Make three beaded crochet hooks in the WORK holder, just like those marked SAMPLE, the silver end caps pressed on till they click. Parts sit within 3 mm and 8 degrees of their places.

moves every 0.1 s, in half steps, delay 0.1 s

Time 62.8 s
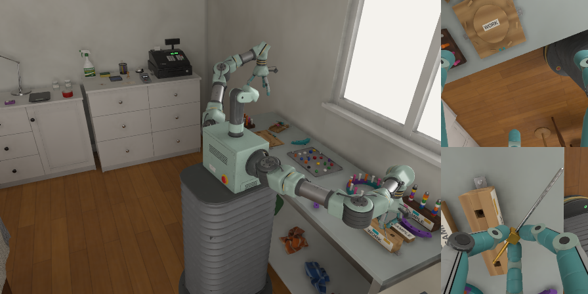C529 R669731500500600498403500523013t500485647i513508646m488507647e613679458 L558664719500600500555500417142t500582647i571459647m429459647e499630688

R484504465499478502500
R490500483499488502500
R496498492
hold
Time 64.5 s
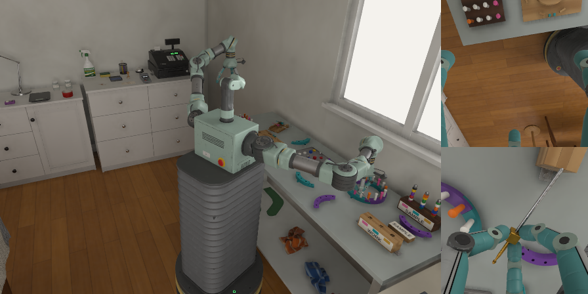C529 R668733571500600497401499483013t500485647i513508646m488507647e621681520 L508664765500600500574500433142t500582647i571459647m429459647e459630721

B522554550
B520547544
R500498493502500499500 B517539537
B513529528
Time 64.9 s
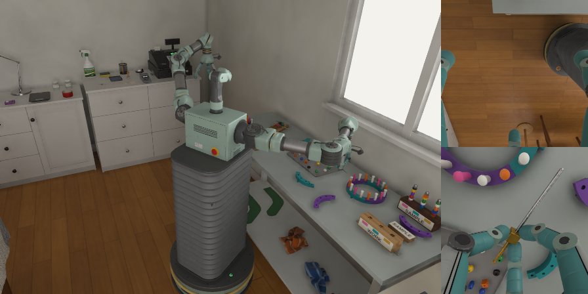C529 R657732625501600496406499467013t500485647i513508646m488507647e621682569 L468664789500600499584499446142t500582647i571459647m429459647e424630738

B508519518
B504509508
B504505506
B511508512
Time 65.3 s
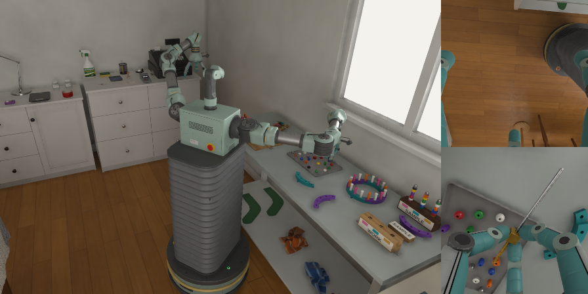C529 R653732639501600497407500462013t500485647i513508646m488507647e619682578 L456664794501600499586499450142t500582647i571459647m429459647e418630740

B521516523
R494494514 B529524533
B536532542
B542537549
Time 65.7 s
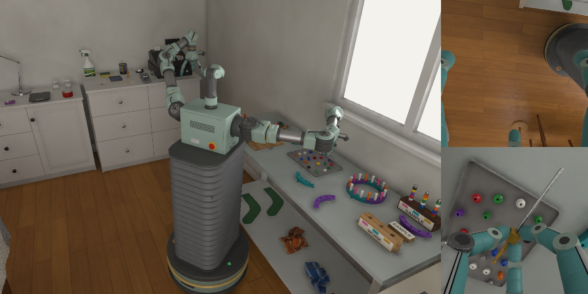C529 R652733657501600498410500457013t500485647i513508646m488507647e621681597 L447663800500600500589501455142t500582647i571459647m429459647e411630746

B546541554
B548543557
B549543558
B549543557
